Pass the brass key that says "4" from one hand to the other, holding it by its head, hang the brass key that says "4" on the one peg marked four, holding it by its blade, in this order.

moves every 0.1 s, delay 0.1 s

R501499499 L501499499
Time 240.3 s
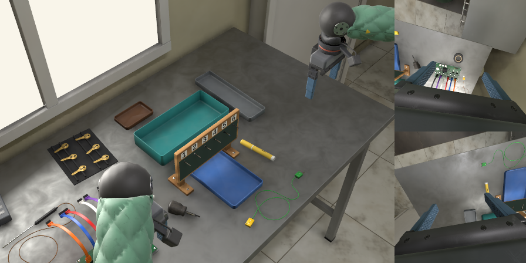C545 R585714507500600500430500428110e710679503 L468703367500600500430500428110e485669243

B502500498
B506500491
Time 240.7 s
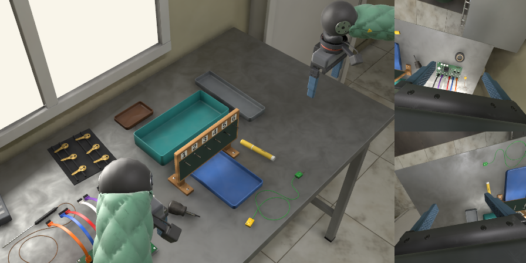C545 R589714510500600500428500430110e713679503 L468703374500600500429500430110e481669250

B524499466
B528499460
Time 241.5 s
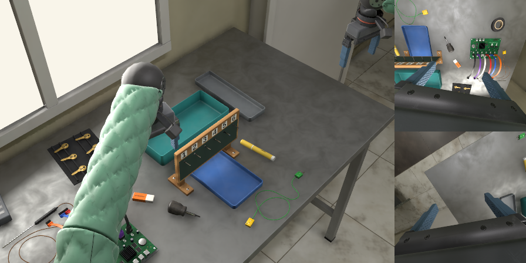C545 R624714543500600500413500451110e743679503 L472704442500600500413500451110e453669318

B525499464
B521499470
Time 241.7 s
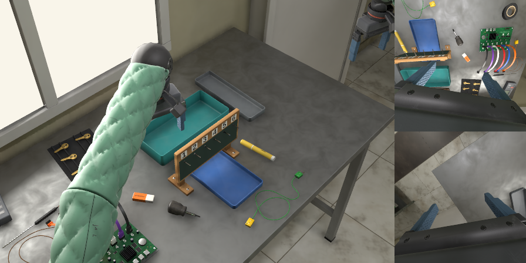C545 R630715547500600500411500455110e746679503 L474704453500600500411500455110e451669326

B515499479
B508500487
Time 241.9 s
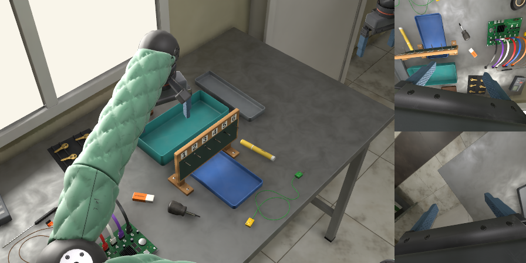C545 R638714552500600500409500459110e753679502 L478703465500600500409500459110e448669343

hold
hold
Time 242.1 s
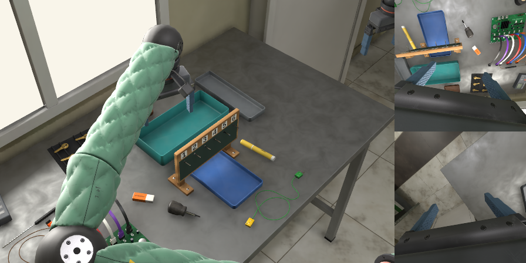C545 R640715552500600500409500460110e754679501 L479704467500600500409500460110e447669345

hold
hold
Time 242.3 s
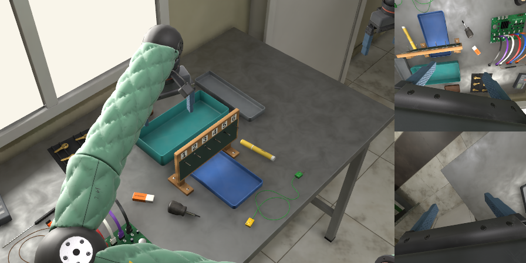C545 R640714552500600500409500460110e754679501 L479703466500600500409500460110e447669345

hold
hold
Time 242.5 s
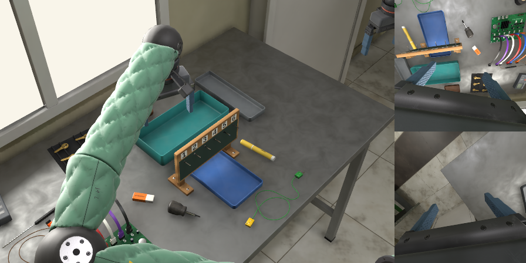C545 R639714552500600500409500460110e754679501 L478703467500600500409500460110e447669345

hold
hold
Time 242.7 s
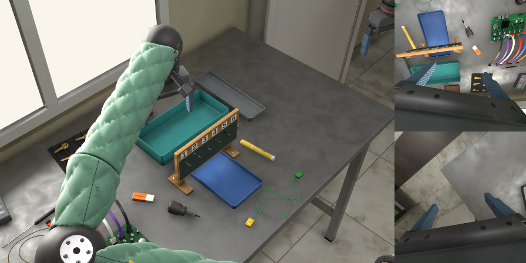C545 R639715552500600500409500460110e754679501 L478704467500600500409500460110e447669345

L495501501500496500460
L488505504500492500460
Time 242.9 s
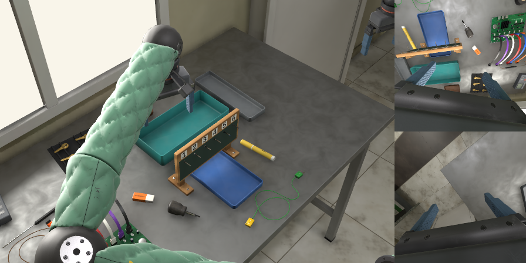C545 R639714552500600500409500460110e754679501 L478703467500600500409500459110e447669345

R500500500 L481509507500487500460
L476511509500483500460
